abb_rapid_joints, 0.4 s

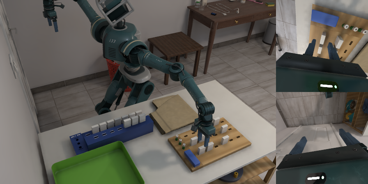R joints -16 135 41 95 -44 100 -148, 381 -293 417, 0 0 -100, 0 100 0, 110. L joints 78 107 -97 34 -74 76 -82, 45 847 115, 2 11 -99, -13 -98 -11, 41. Torso joints 345. Base. Camera 842 1407 1141, -45 -65 -61, -83 56 0
T_ROB_R: MoveAbsJ [-15.5,135.3,40.9,95.1,-44.4,100.3,-147.7], vmax, fine, tool0;
T_ROB_R: g_MoveTo 110.0;
T_ROB_L: MoveAbsJ [78.1,107.1,-96.6,34.2,-74.0,76.4,-81.7], vmax, fine, tool0;
T_ROB_L: g_MoveTo 41.0;
Set_torso [344.9];
Set_base [0.0,0.0,0.0];

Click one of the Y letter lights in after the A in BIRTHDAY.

T_ROB_R: MoveAbsJ [-15.6,135.4,40.9,95.0,-44.3,100.3,-147.7], vmax, fine, tool0;
T_ROB_L: MoveAbsJ [83.0,107.0,-106.9,35.3,-70.0,71.4,-81.6], vmax, fine, tool0;
Set_base [-0.1,0.0,0.0];
